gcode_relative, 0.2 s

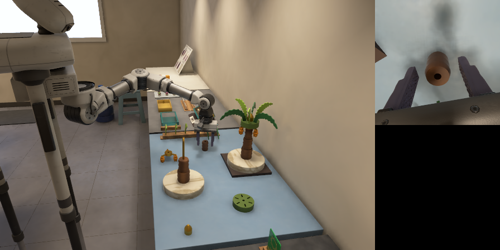R 789 -69 40, 0 0 -100, -83 55 -1, 59. Base. Camera 204 -1087 674, 39 82 -41, 90 -43 0

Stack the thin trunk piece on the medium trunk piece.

G91 G1 X0.2 Y-0.1 Z-1.0 A0.0 B0.0 C0.0 S19.2
